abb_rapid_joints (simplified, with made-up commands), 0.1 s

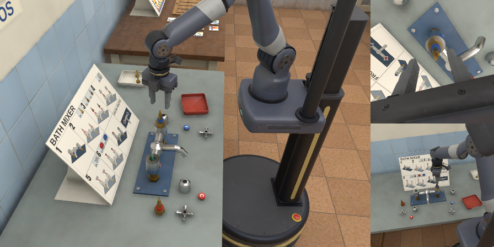R joints -25 35 80 0 64 142, 494 199 1023, 1 0 -100, -89 46 -1, 47. Torso joints 549. Base. Camera 429 1111 1732, -2 -75 -66, -100 1 2
MoveAbsJ [-24.6,35.2,80.5,-0.3,64.0,142.1], v10, fine, tool0;
g_MoveTo 46.8;
Set_torso [548.7];
Set_base [0.0,0.0,0.0];

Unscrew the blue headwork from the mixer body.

MoveAbsJ [-25.7,38.0,80.8,-0.3,61.0,151.5], v150, fine, tool0;
